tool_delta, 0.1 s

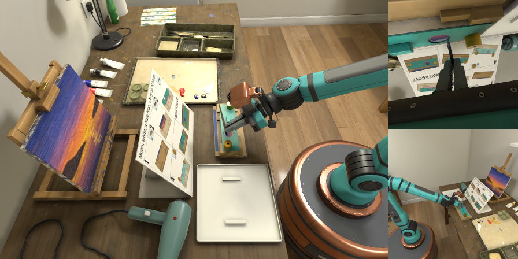R 91 682 549, -85 49 -21, 25 0 -97, 6. Base. Camera 763, -3 78 62, 100 4 0

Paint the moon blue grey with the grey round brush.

R501497500500500500494 B500500500
